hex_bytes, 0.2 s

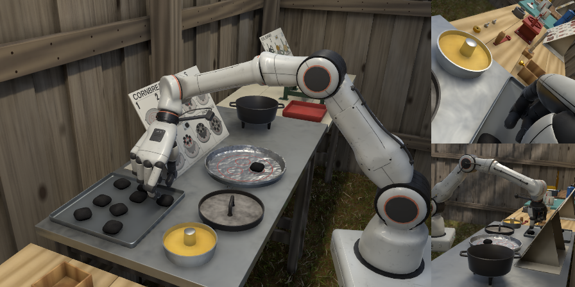R -138 595 964, -1 100 0, -35 0 -94, 29, tips 23 31 156, 23 102 158, 9 62 105, -14 57 94, -30 56 84. Base. Camera 638, 1 42 91, 100 -2 0

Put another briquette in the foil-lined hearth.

81F80A85D7F8820744C8E800800800800800800800800800800800800800800800800800800
